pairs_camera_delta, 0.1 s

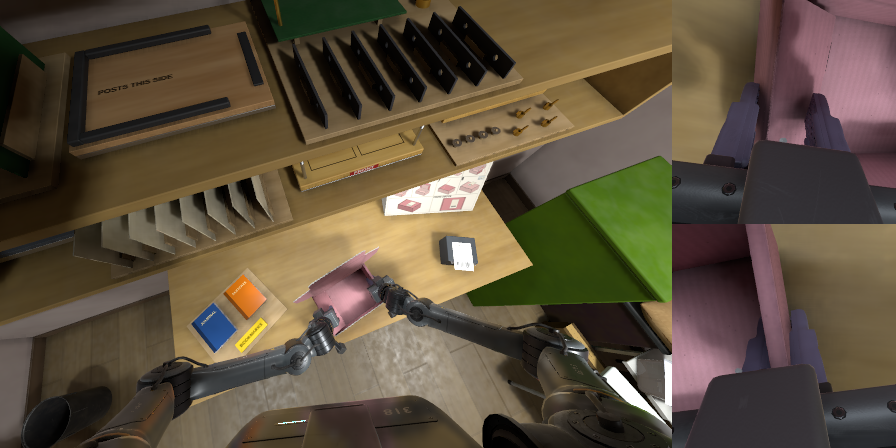R 147 234 928, -26 -8 96, 85 -50 19, 13. L -37 337 846, 4 5 100, 85 -52 -1, 39. Base. Head -5 69. Camera 973, 0 -36 -93

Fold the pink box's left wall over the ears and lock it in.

R: position x=-3 y=+4 z=+5 rotation rx=+1.3 ry=-1.3 rz=+0.3 grip=-9 | L: position x=-4 y=+3 z=+16 rotation rx=+2.9 ry=-10.2 rz=+1.3 grip=-5 | base forward=+0 left=+0 turn_left=+0.0
